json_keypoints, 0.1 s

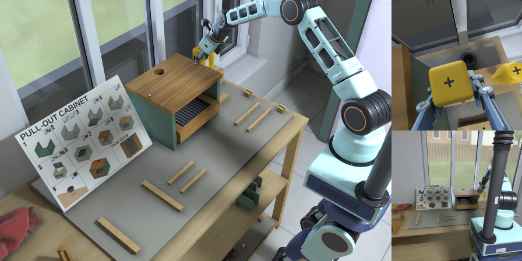R 771 -153 172, 50 0 -87, 1 -100 1, 41. Base. Camera -153 956 1119, 47 -56 -68, -76 -64 0
{"arm": {"points": [710.8, -153.1, 276.1, 770.2, -122.9, 171.7, 770.8, -184.0, 172.3]}, "base": [0.0, 0.0, 0.000]}

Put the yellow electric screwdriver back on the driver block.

{"arm": {"points": [711.5, -152.9, 274.0, 770.9, -127.7, 169.6, 771.4, -179.4, 170.2]}}
